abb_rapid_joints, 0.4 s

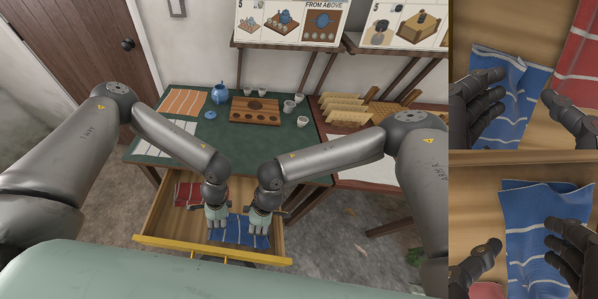R joints 87 21 -119 125 -66 -20 9, 322 -86 710, 0 0 -100, -100 -4 0, 48, tips 0 -34 145, 23 32 146, 0 32 147, -23 32 147. L joints 88 16 -119 125 -67 -18 26, 319 63 718, 0 0 -100, 99 17 0, 39, tips 0 29 145, 23 -28 147, 0 -28 147, -23 -28 147. Torso joints 654. Base. Camera 130 10 1374, 62 8 -78, 13 -99 0
T_ROB_R: MoveAbsJ [86.5,20.6,-118.9,125.3,-66.4,-19.9,8.8], vmax, fine, tool0;
T_ROB_R: g_MoveTo 47.6;
T_ROB_R: Set_thumb [0.0,-33.5,145.0];
T_ROB_R: Set_index [23.0,31.7,146.2];
T_ROB_R: Set_middle [0.0,31.8,146.9];
T_ROB_R: Set_ring [-23.0,31.9,146.5];
T_ROB_L: MoveAbsJ [88.2,15.5,-118.5,124.5,-66.6,-17.7,25.5], vmax, fine, tool0;
T_ROB_L: g_MoveTo 39.3;
T_ROB_L: Set_thumb [0.0,29.4,144.6];
T_ROB_L: Set_index [23.0,-28.0,146.8];
T_ROB_L: Set_middle [0.0,-27.6,146.6];
T_ROB_L: Set_ring [-23.0,-28.1,146.9];
Set_torso [653.9];
Set_base [0.0,0.0,0.0];

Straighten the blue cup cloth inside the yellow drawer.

T_ROB_R: MoveAbsJ [86.9,22.0,-119.1,126.0,-66.3,-19.9,8.5], vmax, fine, tool0;
T_ROB_R: g_MoveTo 48.2;
T_ROB_R: Set_thumb [0.0,-34.1,144.9];
T_ROB_R: Set_index [23.0,31.8,146.2];
T_ROB_R: Set_middle [0.0,31.9,146.8];
T_ROB_R: Set_ring [-23.0,32.1,146.4];
T_ROB_L: MoveAbsJ [87.3,11.9,-118.5,122.3,-66.4,-17.5,23.3], vmax, fine, tool0;
T_ROB_L: g_MoveTo 35.6;
T_ROB_L: Set_thumb [0.0,28.1,144.7];
T_ROB_L: Set_index [23.0,-25.2,146.8];
T_ROB_L: Set_middle [0.0,-25.8,146.6];
T_ROB_L: Set_ring [-23.0,-25.3,146.9];
Set_torso [655.0];
Set_base [0.1,0.0,0.0];
